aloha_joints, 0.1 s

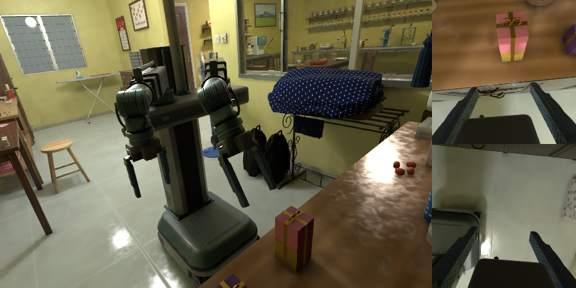R joints 32 59 35 0 -90 -32, 469 -434 55, 0 0 -100, 0 -100 0, 80. L joints -39 159 169 -21 -65 43, 740 -295 91, 53 -1 -85, -1 -100 0, 80. Torso joints 650. Camera 1051 -630 408, -74 55 -39, 63 77 -10
[-0.688, 0.159, 0.169, -0.373, -1.143, 0.756, 1.00, 0.561, 0.059, 0.035, 0.000, -1.572, -0.561, 1.00, 0.650]

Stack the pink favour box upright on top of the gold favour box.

done
